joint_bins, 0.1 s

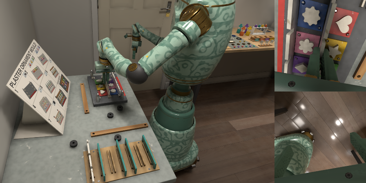R joints 7 5 22 102 134 135 109, 356 -384 -9, 0 0 -100, 0 -100 0, 110. L joints 50 32 -62 96 91 -115 27, 448 168 58, 0 0 -100, 90 43 0, 5. Torso joints 376. Base. Camera 201 1098 679, 6 -82 -58, -99 -13 8

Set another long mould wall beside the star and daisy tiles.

128 128 128 128 128 128 128 255 127 128 128 127 126 129 127 0 128 128 128 128
